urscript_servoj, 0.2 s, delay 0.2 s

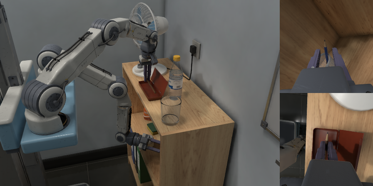R joints -39 58 56 9 61 -57, 728 221 927, -1 17 -99, 100 2 0, 6. L joints -7 115 71 -26 -87 -37, 771 20 609, 83 -54 -14, -51 -65 -56, 29. Torso joints 706. Camera 421 -946 1497, 20 86 -48, 97 -24 -3
servoj([-0.6801, 1.0115, 0.9703, 0.1591, 1.0619, -0.9862]) # right
rq_move(237) # right
servoj([-0.1207, 2.0010, 1.2379, -0.4477, -1.5178, -0.6479]) # left
rq_move(162) # left
set_torso([0.706])

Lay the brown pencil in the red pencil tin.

servoj([-0.6709, 1.0820, 0.9312, 0.1625, 1.0286, -1.0009]) # right
rq_move(255) # right
servoj([-0.1432, 2.0076, 1.1822, -0.4267, -1.4727, -0.6266]) # left
